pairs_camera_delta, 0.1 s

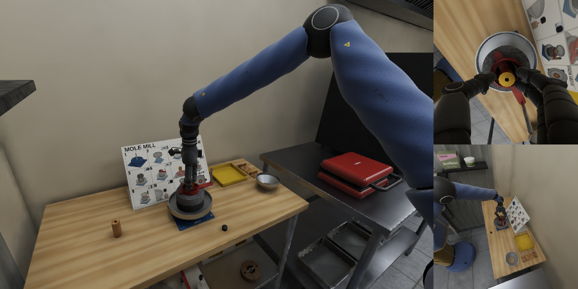R -116 162 872, -4 92 39, -1 -39 92, 40, tips 0 -32 176, 15 30 178, -15 30 178. Base. Camera 666, 5 -92 -39

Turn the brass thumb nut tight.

position x=+0 y=+1 z=+0 rotation rx=+0.0 ry=+0.3 rz=+0.1 grip=-2 thumb thumb_x=+0 thumb_y=+1 thumb_z=+1 index index_x=+0 index_y=-3 index_z=+0 middle middle_x=+0 middle_y=-3 middle_z=+0 | base forward=+0 left=+0 turn_left=+0.0
